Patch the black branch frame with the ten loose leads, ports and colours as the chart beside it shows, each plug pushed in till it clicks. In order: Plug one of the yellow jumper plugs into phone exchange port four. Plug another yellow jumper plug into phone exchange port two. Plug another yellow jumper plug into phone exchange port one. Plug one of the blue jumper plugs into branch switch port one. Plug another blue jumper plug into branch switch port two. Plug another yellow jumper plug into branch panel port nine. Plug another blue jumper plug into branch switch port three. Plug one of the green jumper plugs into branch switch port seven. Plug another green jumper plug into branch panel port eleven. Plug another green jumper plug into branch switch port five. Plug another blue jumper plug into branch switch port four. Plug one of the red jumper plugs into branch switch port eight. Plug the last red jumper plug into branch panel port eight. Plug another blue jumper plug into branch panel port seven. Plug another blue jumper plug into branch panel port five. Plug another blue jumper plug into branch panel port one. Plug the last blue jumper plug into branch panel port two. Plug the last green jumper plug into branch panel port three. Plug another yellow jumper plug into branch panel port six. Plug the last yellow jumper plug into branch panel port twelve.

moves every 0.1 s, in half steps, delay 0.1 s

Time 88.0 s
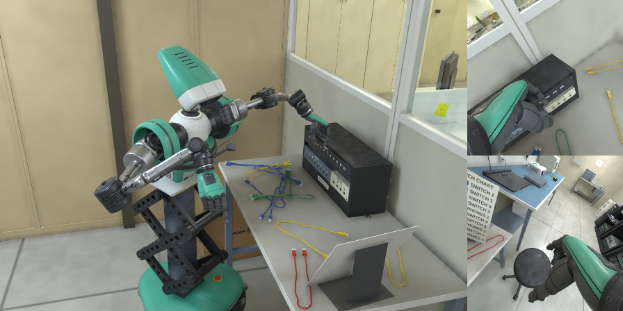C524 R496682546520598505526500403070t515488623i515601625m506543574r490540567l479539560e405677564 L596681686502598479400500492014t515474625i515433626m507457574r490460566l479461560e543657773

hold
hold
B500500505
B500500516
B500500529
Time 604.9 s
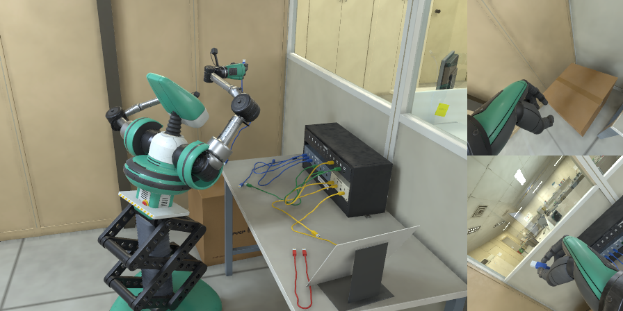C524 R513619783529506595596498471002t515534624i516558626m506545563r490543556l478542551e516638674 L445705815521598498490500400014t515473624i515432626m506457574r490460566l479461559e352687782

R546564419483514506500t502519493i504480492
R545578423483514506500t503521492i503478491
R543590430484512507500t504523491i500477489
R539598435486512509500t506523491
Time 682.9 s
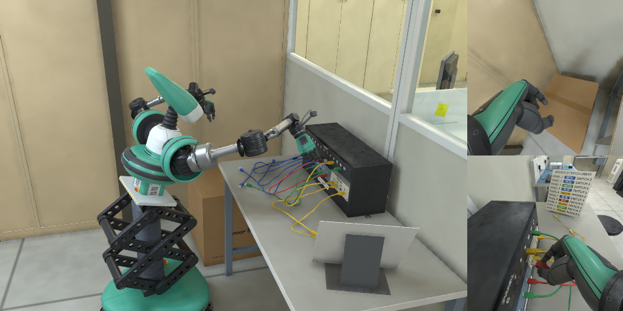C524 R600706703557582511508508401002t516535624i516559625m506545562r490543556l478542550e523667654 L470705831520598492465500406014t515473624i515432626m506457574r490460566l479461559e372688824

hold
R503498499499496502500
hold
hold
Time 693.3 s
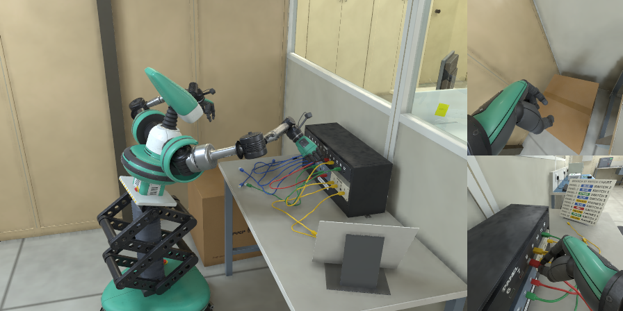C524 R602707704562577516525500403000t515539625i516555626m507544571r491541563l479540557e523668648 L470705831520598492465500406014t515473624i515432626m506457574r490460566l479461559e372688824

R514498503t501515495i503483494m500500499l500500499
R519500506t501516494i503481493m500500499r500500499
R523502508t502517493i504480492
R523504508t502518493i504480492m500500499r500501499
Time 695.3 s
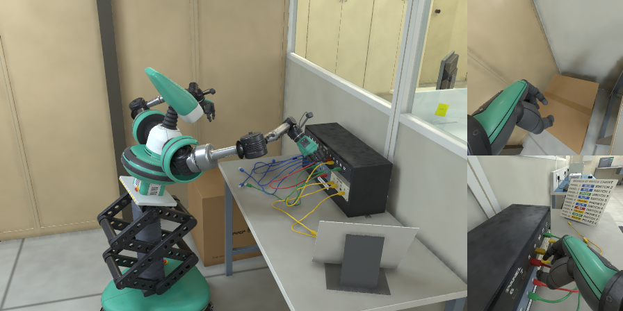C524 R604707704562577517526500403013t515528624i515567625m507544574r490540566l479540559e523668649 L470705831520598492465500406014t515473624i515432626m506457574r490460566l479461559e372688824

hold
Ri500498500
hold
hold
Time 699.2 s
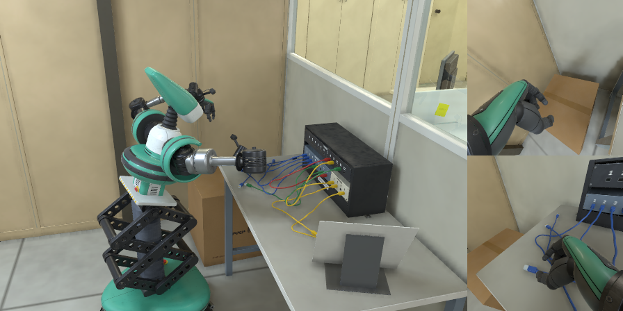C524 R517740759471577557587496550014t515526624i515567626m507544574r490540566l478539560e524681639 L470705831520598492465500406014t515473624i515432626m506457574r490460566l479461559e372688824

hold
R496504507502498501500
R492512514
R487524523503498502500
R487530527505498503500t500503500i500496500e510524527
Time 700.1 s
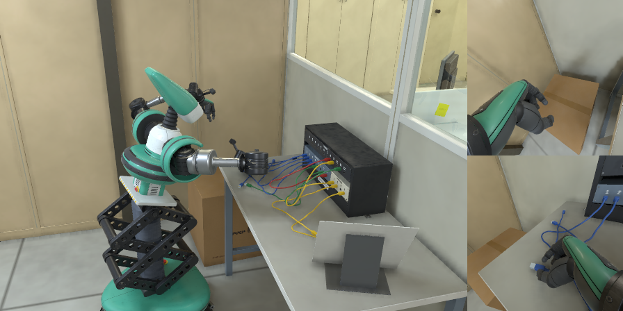C524 R514748766468575558586497551008t515530624i515562626m507544574r490540566l478539560e526686646 L470705831520598492465500406014t515473624i515432626m506457574r490460566l479461559e372688824

R497508501i501494500
R498506499t499500500i500497499
Rt501508497i502489495m500500498r500500499l500500499
R500504500t501518494i503481492m500500497r500500497l501500497
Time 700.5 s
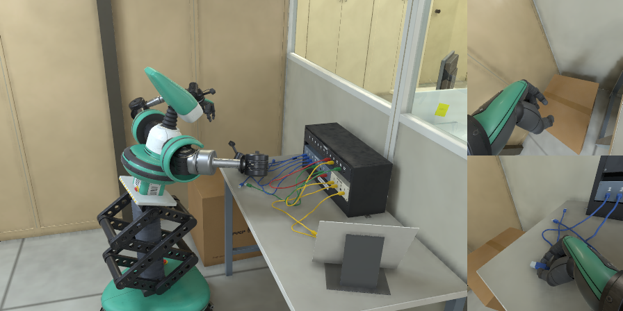C524 R514750766469575559586496551004t515532625i516558626m507544574r490540566l478539560e526688647 L470705831520598492465500406014t515473624i515432626m506457574r490460566l479461559e372687824

R500504500t502524491i504477490m500500497
Rt501521492i503481492m500500497r500500497l501501497
Rt501523491i504479490m500500497r500500497l501501497
Ri504478490m500500497
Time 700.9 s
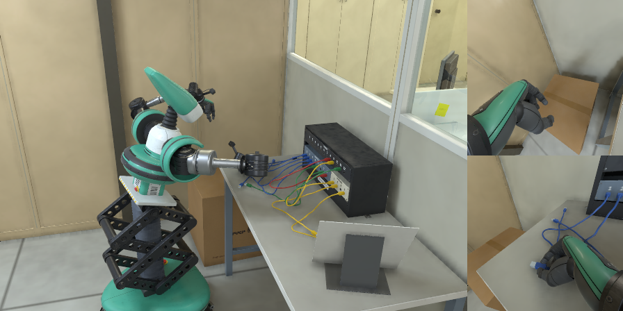C524 R514751766468575559586496551002t516533624i516556625m507544571r490540563l479539557e526689647 L470705831520598492465500406014t515473624i515432626m506457574r490460566l479461559e372687824

Rm500500497r500500497l500500498
R500494500m500500497l500500498
R500484500m500500497r500501497l500500498
R505466496500504500500
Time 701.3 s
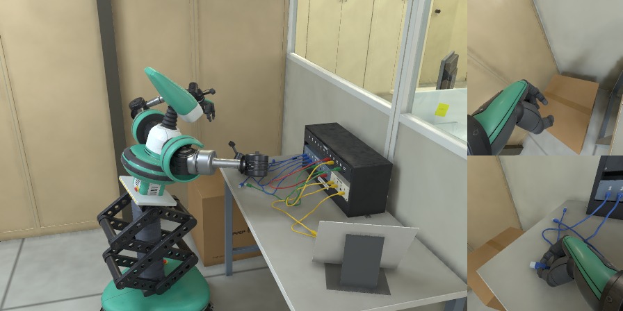C524 R514750766468575558586496551002t515534624i518556625m507544567r490540559l479540554e526689647 L470705831520598492465500406014t515473624i515432626m506457574r490460566l479461559e372687824

R512452491500508500500t504522492m500500497l500501498
R526444478500520500500r499501498
R543442465500532500500e489470466
R557444452500544500500t506522492m500501499r500501499l500501499e488472461
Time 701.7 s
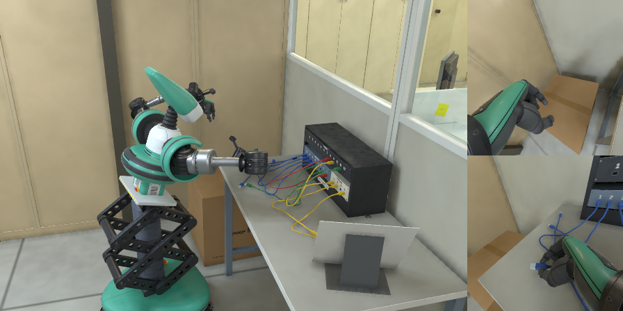C524 R517742764473575561589496545001t513534624i518556625m507544564r490541557l479541551e525684644 L470705831520598492465500406014t515473624i515432626m506457574r490460566l479461559e372687824

R569446443498552499500e487476463
R576448439498558499500e488482473
R577448438498560499500e490478478
R577450438498560499500
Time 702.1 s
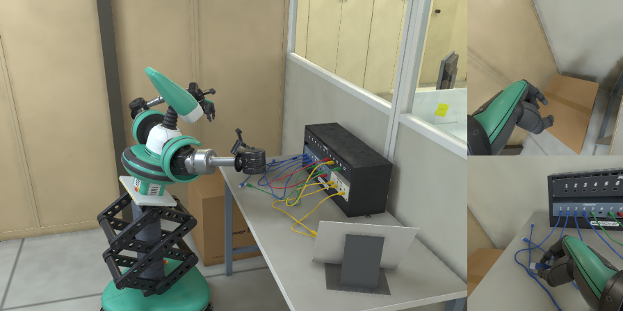C524 R531731753495575566599496512002t514534624i518556625m507545563r490542556l478542551e522679636 L470705831520598492465500406014t515473624i515432626m506457574r490460566l479461559e372688824

R579450437498560499500
R581450438497560501500t506523491r499501500
R580450440497560501500
R579450441498560499500
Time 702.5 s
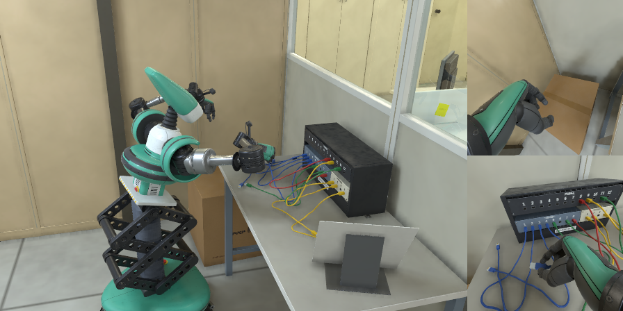C524 R548720740522575562595496470002t514534624i518556625m507545563r490542556l478542551e521676634 L470705831520598492465500406014t515473624i515432626m506457574r490460566l479461559e372688824

R579448441498560499500e500476521
R580448440498560499500e501474526
R582448441498562499500e503474531
R582450441498562499500
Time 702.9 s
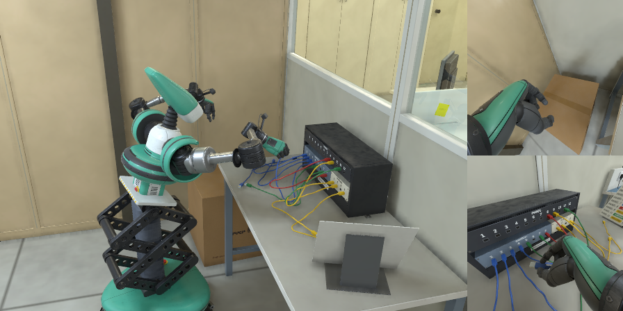C524 R565710727545576547575496434002t516534624i518556625m507545563r490543556l478542551e521671637 L470705831520598492465500406014t515473624i515432626m506457574r490460566l479461559e372688824

R583450443498560499500
R579458450500554500500
R572472458500548500500
R565494470498536499500
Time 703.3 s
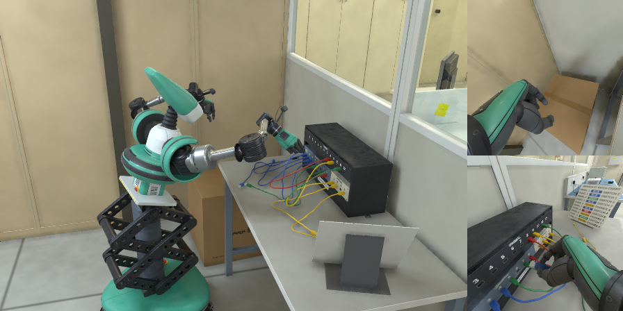C524 R582700715560576525542497409002t516534624i518556625m507545563r490543556l478542551e522668644 L470705831520598492465500406014t515473624i515432626m506457574r490460566l479461559e372687824

R557514484498522499500
R547528494498510499500
R534532501
R523526504
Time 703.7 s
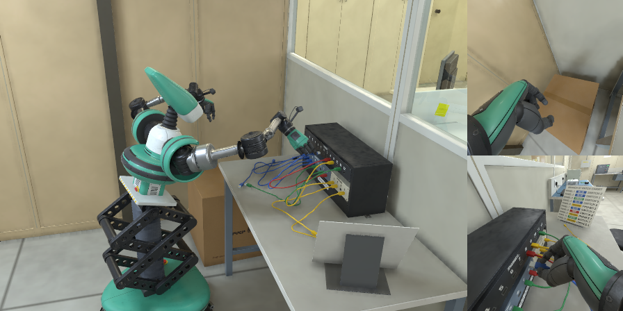C524 R594702711563577513525496403002t516533624i518556625m507545563r490543556l478542551e524669652 L470705831520598492465500406014t515473624i515432626m506457574r490460566l479461559e372687824

R514518503
hold
Rt505523491i502479490
hold
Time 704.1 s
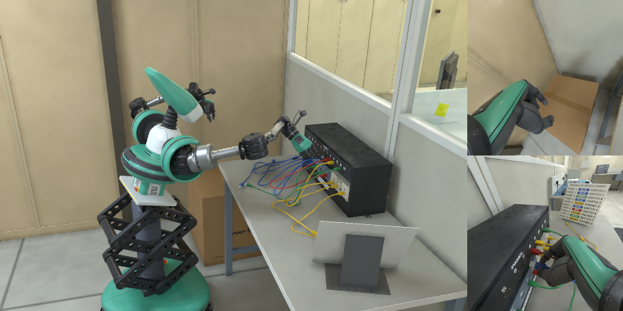C524 R598707711563577513525496403002t516533624i518556625m507545563r490543556l478542551e524671654 L470705831520598492465500406014t515473624i515432626m506457574r490460566l479461559e372687824

hold
hold
hold
hold
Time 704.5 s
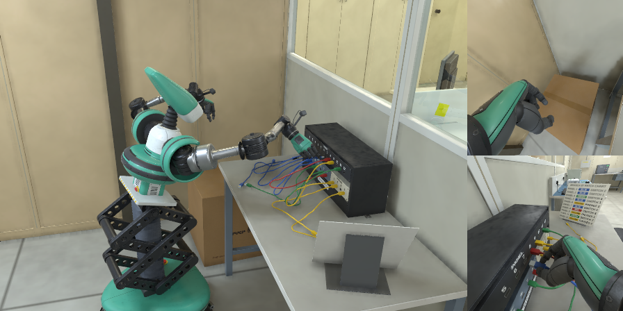C524 R598707711563577513525496403002t518533624i518556625m507545563r490543556l478542551e524671654 L470705831520598492465500406014t515473624i515432626m506457574r490460566l479461559e372687824

hold
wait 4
R505496498496500507500
R513494498492500514500
R513494501493500512500
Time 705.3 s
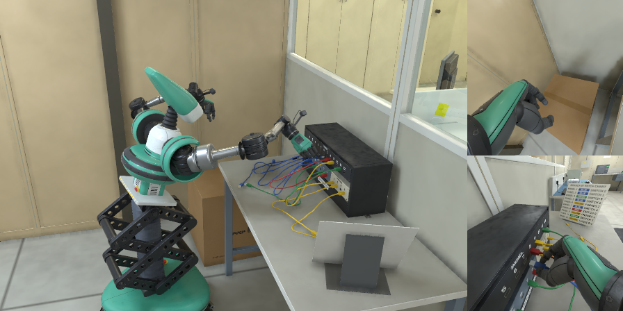C524 R598706711562578512525495403002t518533624i518556625m507545563r490543556l478542551e524671654 L470705831520598492465500406014t515473624i515432626m506457574r490460566l479461559e372687824

R512498502
R511500501
R511500501
R508498502
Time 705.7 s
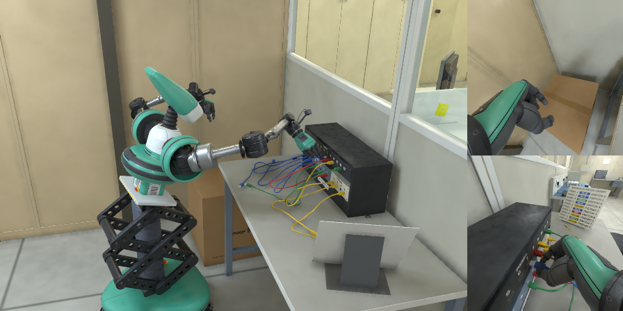C524 R601706711557581510525494404002t518533624i518556625m507545563r490543556l478542551e525671658 L470705831520598492465500406014t515473624i515432626m506457574r490460566l479461559e372687824

R508498502
R508498502
R511500501
hold
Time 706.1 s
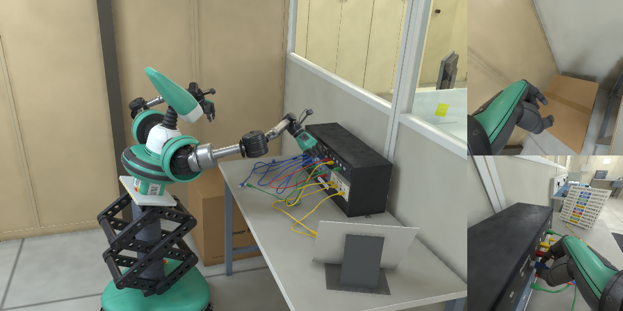C524 R603706712557581510526494404002t518533624i518556625m507545563r490543556l478542551e525671659 L470705831520598492465500406014t515473624i515432626m506457574r490460566l479461559e372687824

hold
hold
R510500503504506500500t504526489i503475488
R517502507506510501500t504529487i504472486
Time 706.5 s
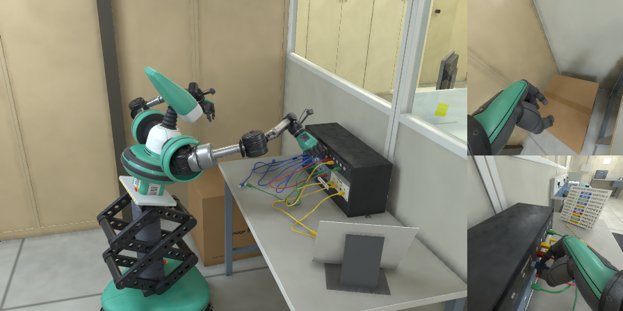C524 R603706712557581510526494404002t517534624i518556625m507545563r490543556l478542551e525671660 L470705831520598492465500406014t515473624i515432626m506457574r490460566l479461559e372687824

R522502510506510501500t505530486i505472485
R522502510507510499500
R525504509507510499500i506471485
R527506509507508499500t504528488i506469484
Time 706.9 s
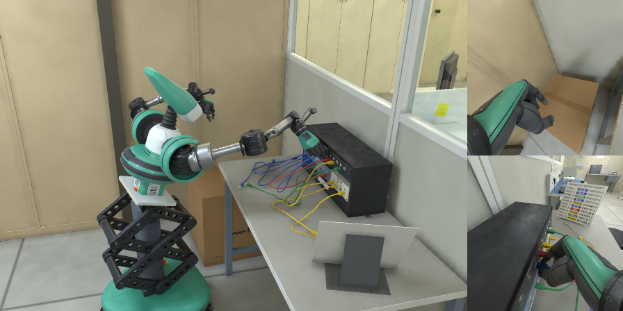C524 R605706713557582509519498402001t514535623i516557625m507545563r490543556l478542551e525672665 L469705831520598492465500406014t515473624i515432626m506457574r490460566l479461559e372687824

R527506509504506500500
R526508508504504500500
hold
hold
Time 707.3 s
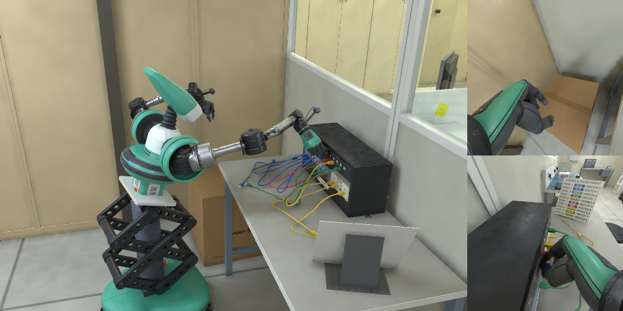C524 R607706714557582509513502401000t507538622i516558626m507545563r490543556l478542551e524673669 L470705831520598492465500406014t515473624i515432626m506457574r490460566l479461559e372687824

R505506503t510523491i506471486
R497508501t504511497i502486495
R497506501t499500500i501500500
R499506502t499499500i500501500
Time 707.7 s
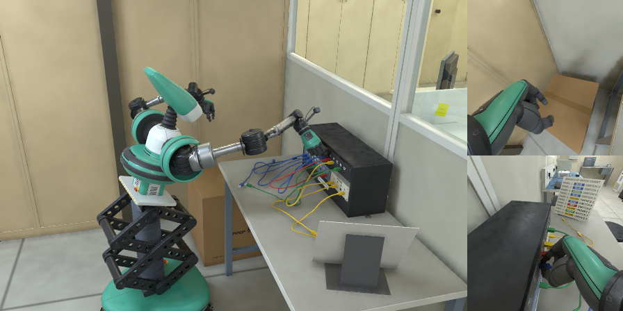C524 R607706714557581510513502401000t508537622i516559626m507545563r490543556l478542551e525672668 L470705831520598492465500406014t515473624i515432626m506457574r490460566l479461559e372687824

Ri500501500
Rt500498499i500501499
Rt500496499i500503499
Rt503494501i499505499m500498503r500499502l500499504
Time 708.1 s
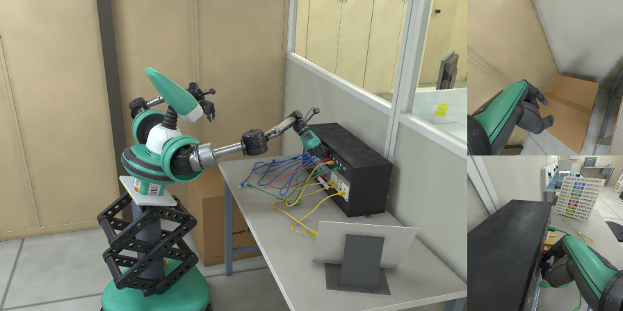C524 R607706714557581510514502401003t507535622i516562626m507545563r490543556l478542551e525673667 L470705831520598492465500406014t515473624i515432626m506457574r490460566l479461559e372687824

Rt505496502i499503500m500497505r500498506l500499503
Rt506496502i499502500m500499507r500499505l501498506
Rl500500503
Rt503498501m500500504r500500502l500500503
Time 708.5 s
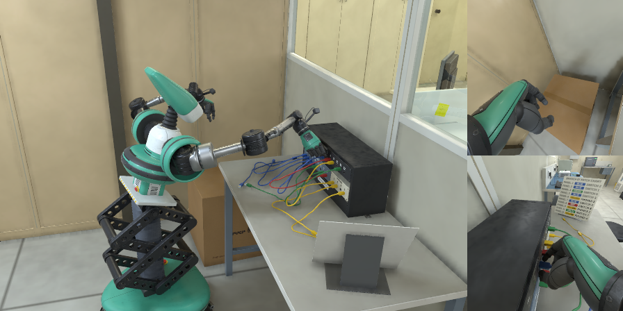C524 R607707714557581510514502401009t512530623i515565625m507542568r490541561l478540554e525673667 L470705831520598492465500406014t515473624i515432626m506457574r490460566l479461559e372687824

Ri500501500m499500502r500500502l500500502
Rm499500502
Rm500500502r500500502
Rt502500500m500500502l501500501
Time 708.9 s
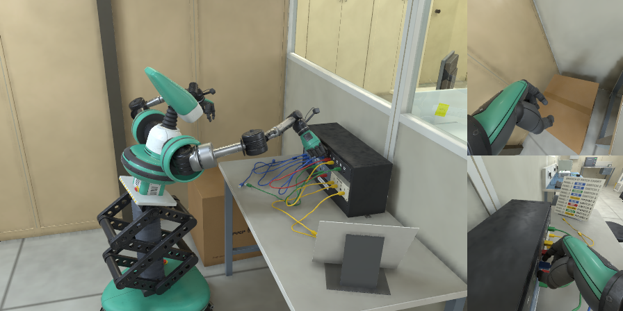C524 R607707714557581510514502401011t514528624i515565625m506543572r490541563l478540558e525673667 L470705831520598492465500406014t515473624i515432626m506457574r490460566l479461559e372687824

Rm500501502
Ri499502501r500499501
R503500499l500499501
Rr500499501
Rt503500501
hold
Rt503499501
R501498498
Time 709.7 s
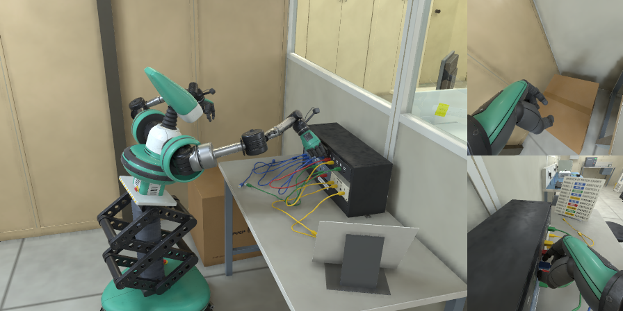C524 R607706714557581510514502401011t514528625i515566626m506543574r490540566l478539560e525673668 L470705831520598492465500406014t515473624i515432626m506457574r490460566l479461559e372687824

R497492498t504499500
R488484498i500501499
R474470501500496500500
R457464510500490500500t499500500i500499500
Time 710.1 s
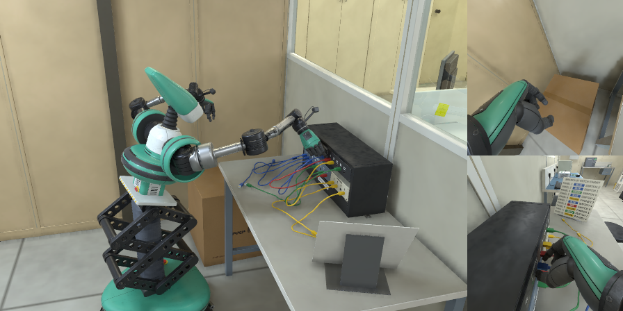C524 R605704714557581510514502401013t517527625i515566625m506544574r490540566l478539560e525672666 L470705831520598492465500406014t515473624i515432626m506457574r490460566l479461559e372687824

R438464525499480502500
R420470540499470502500t498499499i500501500
R406480557497458501500t499499500
R394490569496450502500t499499500e492480470
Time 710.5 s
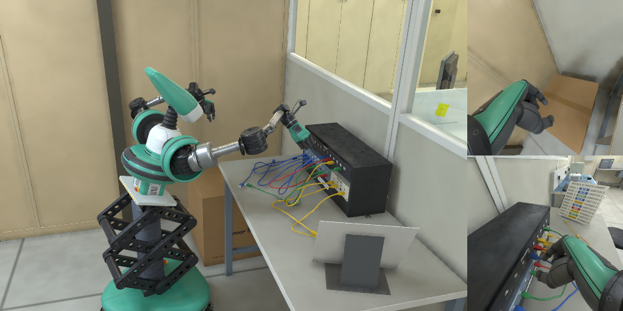C524 R591697720555582519530502405013t516527624i515567625m506544574r490540566l478539560e524667659 L470705831520598492465500406014t515473624i515432626m506457574r490460566l479461559e372687824

R389494575496446502500
R388498576496446502500
R394502578496448502500
R406512580496452502500
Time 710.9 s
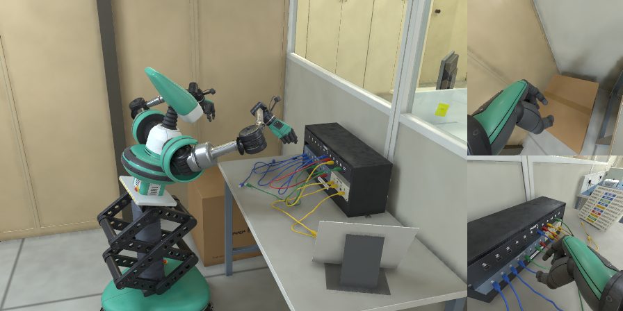C524 R568696736544582535563499423014t515526625i515567625m506544574r490540566l478539560e522664655 L470705831520598492465500406014t515473624i515432626m506457574r490460566l479461559e372688824

R427532585496454502500
R450554591497458501500
R476574595497462501500
R492588599497464501500
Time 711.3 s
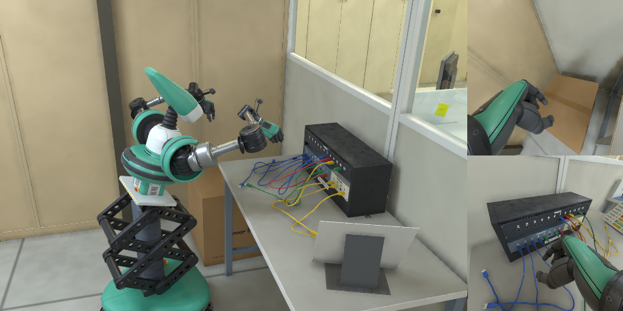C524 R554706757530584545585497448014t515526625i515567625m506544574r490540566l478539560e523667663 L470705831520598492465500406014t515473624i515432626m506457574r490460566l479461559e372688824

R500594601498464499500e505536560
R501596599498466499500
R501592592500470500500
R500586581500474500500
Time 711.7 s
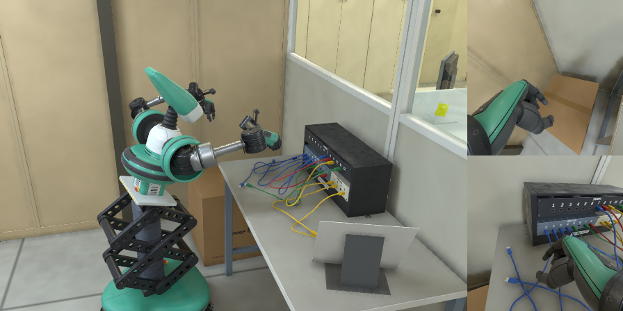C524 R553726777518585549595497470014t515526625i515567625m506544574r490540566l478539560e524675676 L470705831520598492465500406014t515473624i515432626m506457574r490460566l479461559e372688824

R503572564501482498500
R504554546501490498500
R503536527
R505520512501498498500
